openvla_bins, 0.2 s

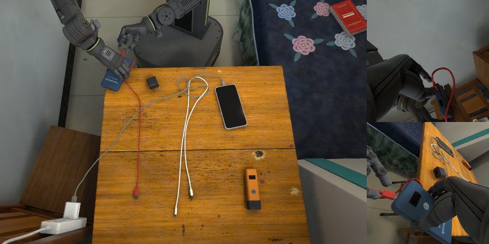R -237 -194 1008, -1 39 92, 92 36 -14, 63, tips 14 -1 105, 17 75 106, 2 75 106, -11 76 102, -23 70 92. L -227 -277 1042, -35 93 -14, 94 35 -2, 5, tips 12 -27 104, 13 -52 105, 5 -37 62, -8 -33 55, -18 -33 50. Base. Camera 1551, 0 -34 -94

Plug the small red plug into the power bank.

128 128 128 128 128 128 154 128 128 128 128 128 128 128 128 128 128 128 128 128 128 128 126 128 128 128 128 128 16 128 128 128 128 128 128 128 128 128 128 128 128 128 128 128 128 128 128
